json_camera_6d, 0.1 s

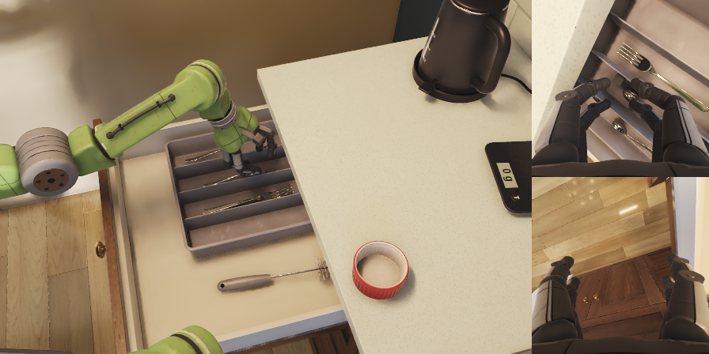R -87 369 832, 2 61 79, 5 -79 61, 126, tips 18 -74 147, 18 74 147, -18 74 147, -18 -74 147. L -18 -41 1204, 40 50 77, -62 77 -17, 27, tips 18 21 147, 18 -22 146, -18 -22 146, -18 22 146. Camera 1786, -2 -61 -80
{"right": {"position": [-0.087, 0.369, 0.832], "rotation": [-0.998, -0.032, 0.045, 0.053, -0.794, 0.606], "gripper": 0.126, "thumb": [0.018, -0.074, 0.147], "index": [0.018, 0.074, 0.147], "middle": [-0.018, 0.074, 0.147], "ring": [-0.018, -0.074, 0.147]}, "left": {"position": [-0.018, -0.041, 1.204], "rotation": [0.672, 0.408, -0.618, -0.621, 0.766, -0.170], "gripper": 0.027, "thumb": [0.018, 0.021, 0.147], "index": [0.018, -0.022, 0.146], "middle": [-0.018, -0.022, 0.146], "ring": [-0.018, 0.022, 0.146]}}

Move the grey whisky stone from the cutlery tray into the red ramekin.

{"right": {"position": [-0.087, 0.369, 0.832], "rotation": [-0.998, -0.032, 0.046, 0.053, -0.795, 0.605], "gripper": 0.126, "thumb": [0.018, -0.074, 0.147], "index": [0.018, 0.074, 0.147], "middle": [-0.018, 0.074, 0.147], "ring": [-0.018, -0.074, 0.147]}, "left": {"position": [-0.023, -0.044, 1.207], "rotation": [0.587, 0.550, -0.594, -0.724, 0.685, -0.081], "gripper": 0.027, "thumb": [0.018, 0.022, 0.147], "index": [0.018, -0.022, 0.147], "middle": [-0.018, -0.022, 0.147], "ring": [-0.018, 0.022, 0.147]}}
